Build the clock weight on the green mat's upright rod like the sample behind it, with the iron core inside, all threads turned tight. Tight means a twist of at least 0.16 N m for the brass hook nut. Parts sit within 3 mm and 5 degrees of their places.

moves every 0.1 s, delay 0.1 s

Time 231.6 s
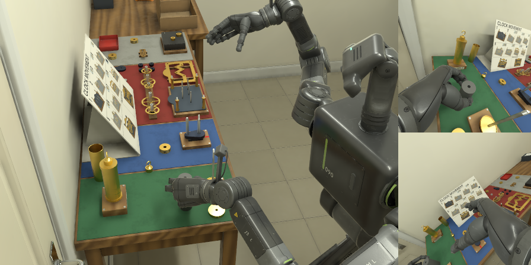C538 R518652558442551437427502568096t515488623i521606624m504606625r487607622l472604602e603692597 L489719475494564576600500507035t515477625i523427625m506427625r490460566l479461560e558716377

Lt503466487i498516496m499516494
Li498516496r500500497l501499497
Li498517496m500517494r500500497l501500497
L499498498t504468488l500500498
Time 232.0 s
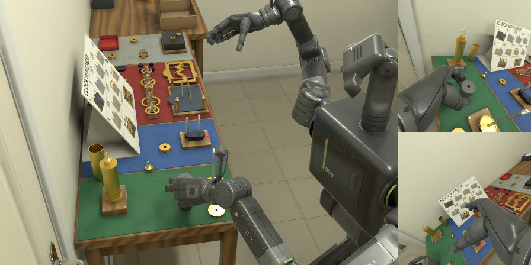C538 R518652558442551437427502568096t515488623i521606624m504606625r487607622l472604602e603692597 L489719475494564576600500507031t515474624i523428625m506428625r490460562l479460556e558716377

L499494498r500500497l500500498
L500488498
L501479499r500499497l500499498
L502469500
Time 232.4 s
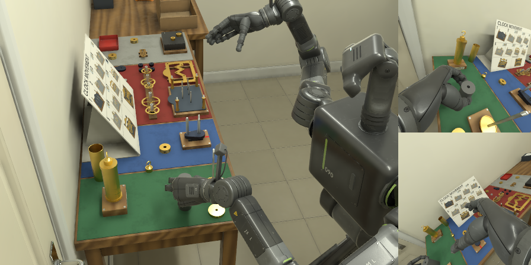C538 R518653558442551437427502568096t515488623i521606624m504606625r487607622l472604602e603692597 L489718474494565576600500508031t513475624i523428625m506428625r491460559l479460554e558715377

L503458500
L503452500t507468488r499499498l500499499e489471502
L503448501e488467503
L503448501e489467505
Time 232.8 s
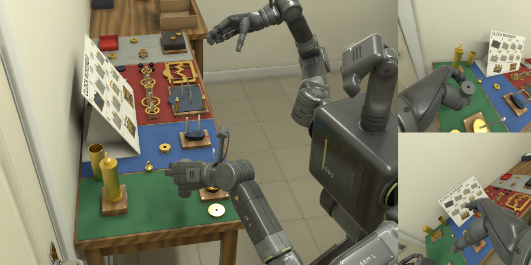C538 R518652558442551437427502568096t515488623i521606624m504606625r487607622l472604602e603692597 L490703475494564576600500507031t513475624i523428625m506428625r490458557l478459552e555708378

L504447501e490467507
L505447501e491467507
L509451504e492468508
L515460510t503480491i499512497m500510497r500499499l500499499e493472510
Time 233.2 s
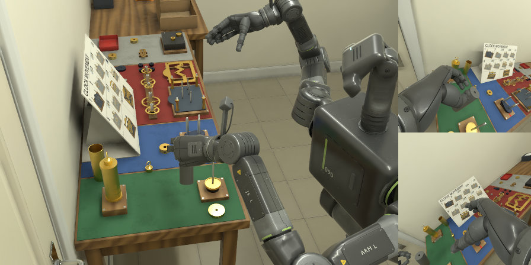C538 R518652558442551437427502568096t515488623i521606624m504606625r487607622l472604602e603692597 L491683476494564577600501507000t518452617i522440622m506442620r490458556l478459552e551695380

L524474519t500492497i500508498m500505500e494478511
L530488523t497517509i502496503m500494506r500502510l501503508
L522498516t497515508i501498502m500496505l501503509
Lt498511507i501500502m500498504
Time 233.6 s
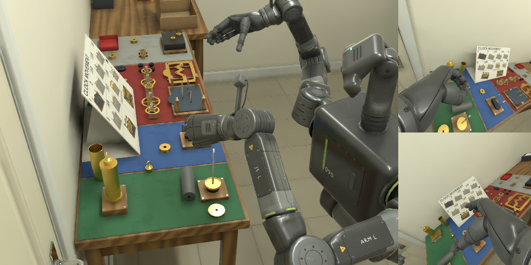C538 R518653558442551437427502568096t515488623i521606624m504606625r487607622l472604602e603692597 L501674483494564576600500507000t517455621i523440624m506443623r490460561l479460555e549687383

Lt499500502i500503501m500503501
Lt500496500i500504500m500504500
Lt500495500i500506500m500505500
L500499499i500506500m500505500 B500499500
